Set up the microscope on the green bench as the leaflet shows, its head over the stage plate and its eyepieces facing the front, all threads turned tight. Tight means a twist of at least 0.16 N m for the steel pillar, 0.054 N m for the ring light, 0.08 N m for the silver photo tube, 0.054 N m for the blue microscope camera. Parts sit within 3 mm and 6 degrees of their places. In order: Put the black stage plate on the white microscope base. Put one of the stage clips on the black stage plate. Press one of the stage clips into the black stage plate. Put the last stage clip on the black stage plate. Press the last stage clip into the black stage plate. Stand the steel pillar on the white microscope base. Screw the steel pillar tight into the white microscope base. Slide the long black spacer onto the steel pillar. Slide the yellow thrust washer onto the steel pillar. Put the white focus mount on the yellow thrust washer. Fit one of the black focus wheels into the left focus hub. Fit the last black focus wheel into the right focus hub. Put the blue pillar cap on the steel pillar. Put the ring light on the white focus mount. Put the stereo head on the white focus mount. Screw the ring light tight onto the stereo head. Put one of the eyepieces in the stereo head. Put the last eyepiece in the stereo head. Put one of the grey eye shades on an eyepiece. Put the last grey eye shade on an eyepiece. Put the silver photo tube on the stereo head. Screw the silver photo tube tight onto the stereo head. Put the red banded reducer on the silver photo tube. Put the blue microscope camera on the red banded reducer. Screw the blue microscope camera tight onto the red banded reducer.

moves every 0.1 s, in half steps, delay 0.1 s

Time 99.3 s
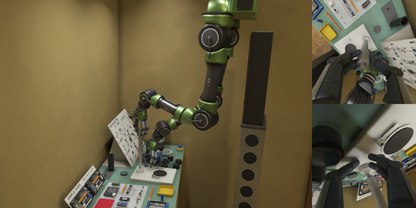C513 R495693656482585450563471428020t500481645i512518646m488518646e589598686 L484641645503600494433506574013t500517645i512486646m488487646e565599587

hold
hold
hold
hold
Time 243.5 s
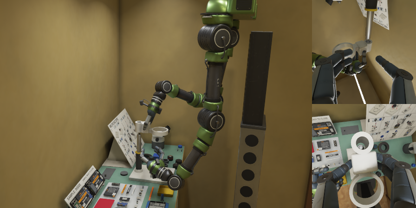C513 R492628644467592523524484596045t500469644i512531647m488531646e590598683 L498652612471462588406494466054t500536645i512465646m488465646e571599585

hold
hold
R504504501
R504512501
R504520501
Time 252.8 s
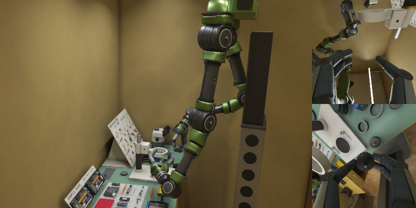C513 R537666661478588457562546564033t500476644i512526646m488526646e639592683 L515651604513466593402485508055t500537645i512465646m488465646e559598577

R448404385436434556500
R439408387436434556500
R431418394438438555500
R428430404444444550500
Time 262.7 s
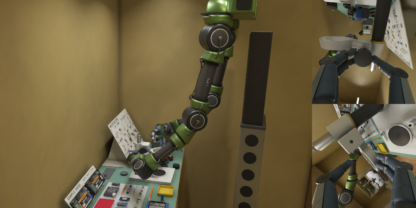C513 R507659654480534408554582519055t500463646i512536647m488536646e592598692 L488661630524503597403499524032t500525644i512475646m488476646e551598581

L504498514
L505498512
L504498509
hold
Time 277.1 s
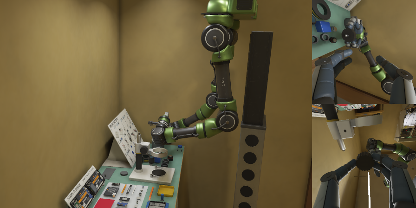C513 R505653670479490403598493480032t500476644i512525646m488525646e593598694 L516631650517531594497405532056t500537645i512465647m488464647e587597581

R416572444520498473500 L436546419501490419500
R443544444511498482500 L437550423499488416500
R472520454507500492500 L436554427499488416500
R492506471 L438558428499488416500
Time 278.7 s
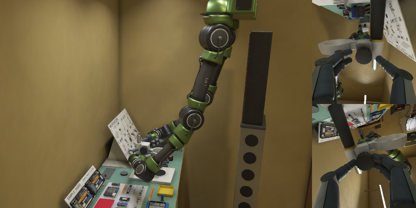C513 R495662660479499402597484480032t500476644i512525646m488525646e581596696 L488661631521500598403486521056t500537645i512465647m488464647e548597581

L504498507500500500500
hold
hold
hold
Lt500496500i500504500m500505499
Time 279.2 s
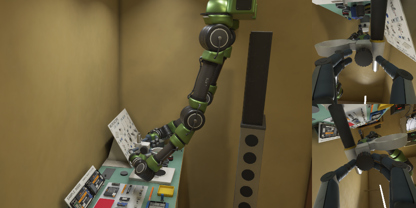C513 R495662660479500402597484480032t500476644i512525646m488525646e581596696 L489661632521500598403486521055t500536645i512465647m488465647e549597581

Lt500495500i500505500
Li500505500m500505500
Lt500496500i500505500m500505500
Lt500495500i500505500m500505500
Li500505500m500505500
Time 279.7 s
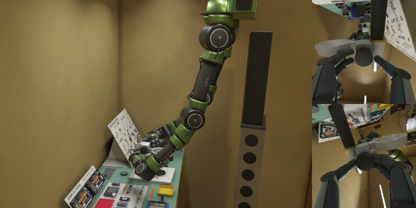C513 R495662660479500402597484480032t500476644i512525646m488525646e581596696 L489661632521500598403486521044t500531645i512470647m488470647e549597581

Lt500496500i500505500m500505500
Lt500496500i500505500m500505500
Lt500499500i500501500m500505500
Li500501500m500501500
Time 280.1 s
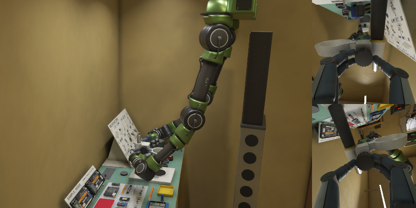C513 R495662660479500402597484480032t500476644i512525646m488525646e581596696 L489661632521500598403486521036t500528645i512474647m488475647e549597581

Lt500486496i500511497m500510497
Lt500473489i500522492m500520493
Lt500473489m500520493
Li500522493m500521493
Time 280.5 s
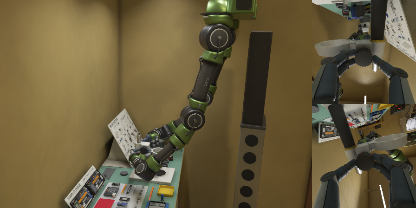C513 R495662660479500402597484480032t500476644i512525646m488525646e581596696 L489661632521500598403486521032t500525644i512476646m488476646e549597581

Li500522492
L502500499
hold
hold
hold
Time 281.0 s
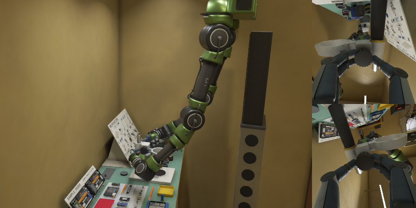C513 R495662660479500402597484480032t500476644i512525646m488525646e581596696 L489661632521500598403486521032t500525644i512476646m488476646e548597581

R501498496500498500500 Lt500471487i500526490m500525490
R498496493500496500500 Lt500467484i500529488m500528488
R498496493 Lt500466484i500530488m500529488
R498496493t500528489
R500498492
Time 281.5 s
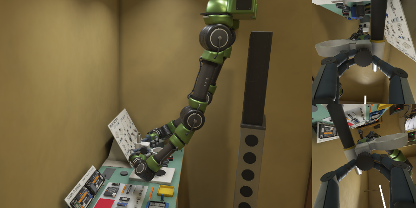C513 R494661659481500402597484481032t500476644i512525646m488525646e579596696 L489661632521500598403486521031t500524644i512476646m488477646e548597581

R499498489
R500498487
R500498487
R500498487
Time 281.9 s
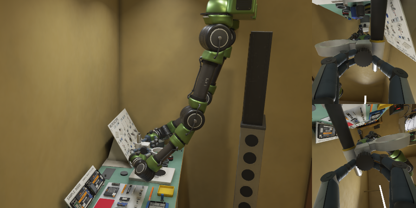C513 R494661657481500402597484481032t500476645i512525646m488525646e579596695 L489661632521500598403486521031t500524644i512476646m488477646e548597581

R500498487
hold
hold
hold
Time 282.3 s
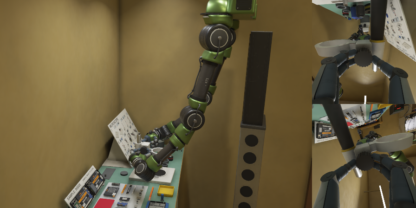C513 R493661656481500402597484481032t500476645i512525646m488525646e579596695 L489661632521500598403486521031t500524644i512476646m488477646e548597581

hold
R500500492500496500500t500532485i500471487m500472488 L505498510500498500500
R496498484500494500500t500533485i500470487m500471488 L507498519500494500500
R495498480 L509498526
R497498474500496500500 L509500526
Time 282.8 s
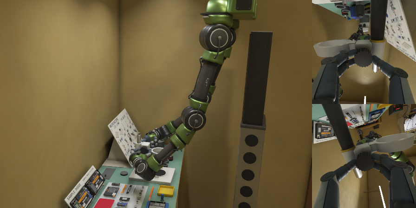C513 R493661656483500401597484483031t500476644i512525646m488524645e577595695 L489661633518500598403486518031t500524644i512476646m488476646e551597582

R496500470t500535482i500472489m500473490 L509500528
R497500468 L508500529
hold
hold
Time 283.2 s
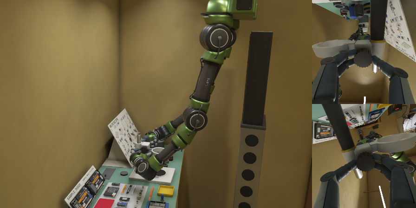C513 R492661655484499401597484484031t500478643i512526645m488526645e575595695 L489661633518500598403486518031t500524643i512476646m488476645e551598582

hold
R503498482 L508500517
R505498491 L505500506
R504498499 L504500499
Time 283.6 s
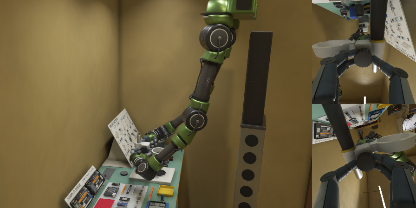C513 R492661655484499401597484484031t500478643i512527645m488526645e575595695 L489661633519500598403486518031t500524644i512476646m488476645e551598582

R505498504 L504500493
R505498506
L502500494t500466483i500529489m500528489
hold
hold
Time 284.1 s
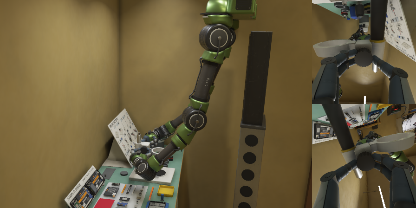C513 R493661655484500401597484485032t500478643i512526646m488526646e576595695 L489661633519500598403486519031t500525644i512476646m488477646e551597582

hold
R503500503t500518494i500484496m500485496 L503500497t500481494i500515496m500515496
R504500501t500501500i500499500m500499500 L502500499t500499500i500501500m500501500
Rt500499500i500501500m500501500 Lt500501500i500499500m500499500
Rt500498500i500503500m500503500 Lt500502500i500497500m500497500
Rt500498500i500504500m500503500 Lt500502500i500496500m500496500
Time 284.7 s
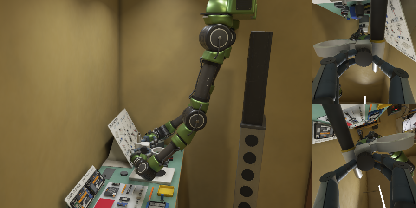C513 R493661656484499401597484484038t500474644i512529646m488529646e576595695 L489661633518500598403486518037t500528645i512474646m488474646e551597582

R503498503t500492500i500507500m500507500 L501498496t500507500i500491500m500491500
R506498521t500489501 L498498479t500510500i500491500m500491500
R511496543503496503500t500491501 L500496458499500504500t500507500
R519496564517486513500 L515494440496502522500i500497500
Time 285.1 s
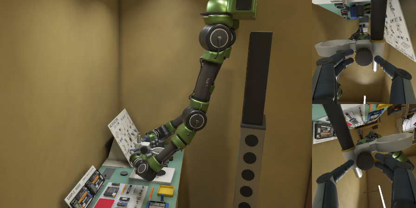C513 R494661658484500401598484485052t500465645i512534646m488535646e576595696 L489661630518500598403485518053t500536645i512466646m488466646e550597581

R524496574533472524500 L542492435489504545500
R531498573544458536500 L573492450485506566500
R534500568550450542500 L596496472481508578500
R536502563551446546500 L607500496482512584500
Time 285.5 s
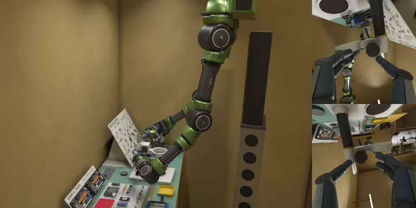C513 R499662672505524403600506507054t500463645i512535646m488535646e575594701 L500661620518516597415452524055t500537645i512465646m488465646e561599582

R537506559551446548500 L611504513482514584500
R536508556550446550500 L608506529484516585500
R538510555548444549500 L606510543484516585500
R539510553546444549500 L598512556485518587500
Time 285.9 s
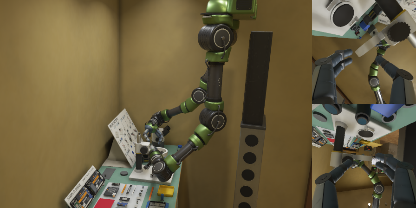C513 R505664680521552417589525538054t500463645i512535646m488535646e576594702 L516662624515533593445424535055t500537645i512465646m488465646e577599587

R541510552546442549500 L590514562487518586500
R542512550544442550500 L579514567491520587500
R544512548544440550500 L570514566496520586500
R544512548544440548500 L559512561500520587500
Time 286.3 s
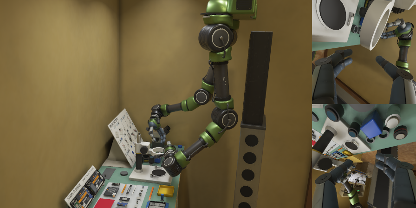C513 R513667691525581446557532575054t500463645i512535646m488535646e580596700 L531665637504544590499410544055t500537645i512465646m488465646e590597588

R545512546544440548500 L553510555501520588500
R547512547543440546500 L546508549503518588500
R549514547543438546500 L543508546503518588500
R551514548542436543500 L537508544506516587500
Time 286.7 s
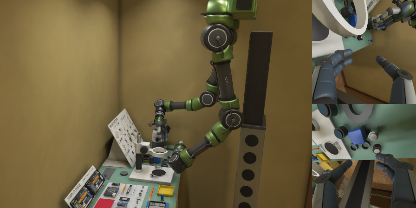C513 R519669699516595473524523594054t500463645i512535646m488535646e590598695 L538667644492542590543420541055t500537645i512465646m488465646e595596583

R553514549542434541500 L535512544506516587500
R552512551541432539500 L529518542508516588500
R554512551541430537500 L528526541508516588500
R555510554541428533500 L524534540509514584500
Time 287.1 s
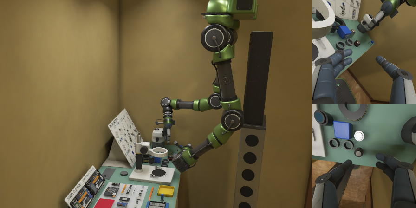C513 R528672708497600500482500598054t500463645i512535646m488535646e602599690 L543670652482532593580450533055t500537645i512465646m488465646e593596577

R557508554538426528500 L523538536509514578500
R557504556535422523500 L518536530509512563500
R556502558530420517500 L515530521506510545500
R555500562526416510500 L509518513503506526500
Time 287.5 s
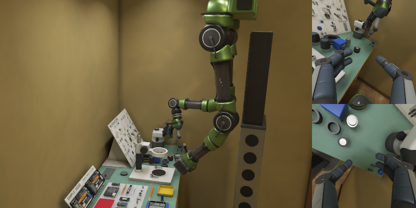C513 R537673718479597515444475579054t500463645i512535646m488535646e613599684 L546676657478519596595484525055t500537645i512465646m488465646e585598576

R554498566524416503500
R551498569521414494500
R546498570517414486500
R539504572512414479500 L501498498500500500500
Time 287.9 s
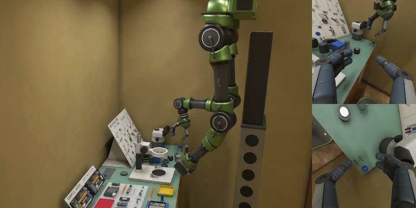C513 R545673729472595514414468539054t500463645i512535646m488535646e616598681 L547677658478517596596488524055t500537645i512465646m488465646e583598576

R534512577508416471500
R527528581504418466500 L500500500
R517544584500422463500
R504566587499428462500
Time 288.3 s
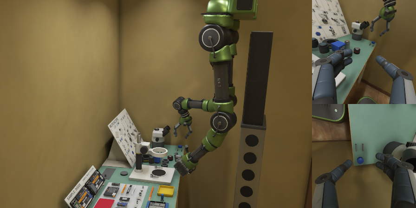C513 R551678744486599504402487487054t500463645i512535646m488535646e608599686 L547677658478517596596489524055t500537645i512465646m488465646e583598576

R494578584498436464500
R492578562497454474500
R494566536498474485500
R497542512
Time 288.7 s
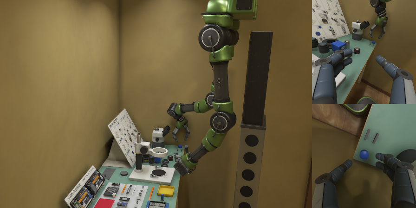C513 R551690754500600500407500463054t500463645i512535646m488535646e595599697 L546677658478517596596488524055t500537645i512465646m488465646e583598576

R499518502
hold
hold
hold
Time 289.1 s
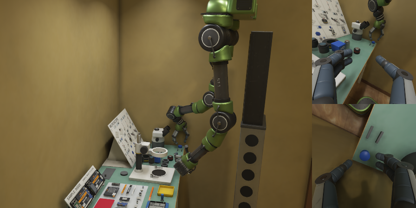C513 R550692754500600501407501462054t500463645i512535646m488535646e593598698 L547677658478517596596488524055t500537645i512465646m488465646e583598576

hold
hold
hold
R498500499 L501500498
hold
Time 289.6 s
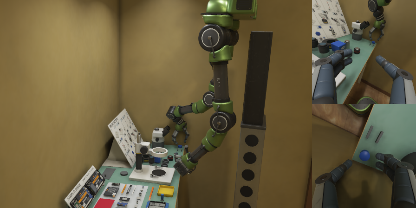C513 R550692754500600501407501462054t500463645i512535646m488535646e593598698 L546677658478517596596488524055t500537645i512465646m488465646e583598576

hold
hold
Rt500504500i500496500m500496500 Lt500505500i500495500m500495500
Rm500495500 Lt500513500i500487500m500487500
Rt500505500i500495500 Lt500520500i500479500m500479500
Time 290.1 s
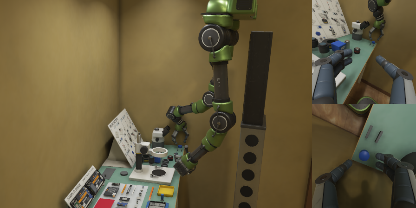C513 R550692754500600501407501462050t500466645i512533646m488533646e593598698 L546677658478517596596488524064t500541645i512460647m488460646e583598576

Rt500504500i500496500m500495500 Lt500519500i500481500m500481500
Rt500504500i500496500m500495500
Rt500501500i500499500m500499500
Rt500509498i500493499m500494499 Lt500502500
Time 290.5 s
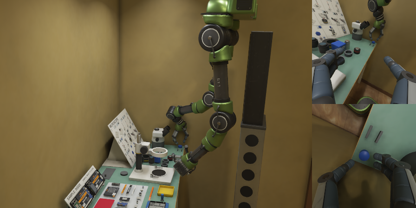C513 R550692754500600501407501462041t500470645i512529646m488528646e593598698 L546677658478517596596488524100t500559645i512443647m488443647e583598576

Rt500502500i500498500m500499500 Li500499500m500499500
Rt500510498i500492499m500492499
Rt500498501i500501501m500501501
hold
